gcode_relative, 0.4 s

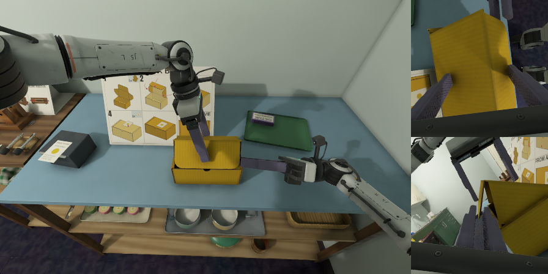R 466 -90 138, 3 100 6, 71 2 -71, 14. L 521 24 147, -14 -26 -95, -99 -3 15, 109. Base. Head 3 46. Camera 150 4 560, 70 4 -72, 5 -100 0

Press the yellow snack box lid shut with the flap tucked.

T1 G91 G1 X49.4 Y-38.5 Z-1.9 A-15.1 B-8.7 C2.7 S13.7
T2 G91 G1 X0.0 Y0.0 Z0.0 A0.0 B0.0 C0.0 S108.2
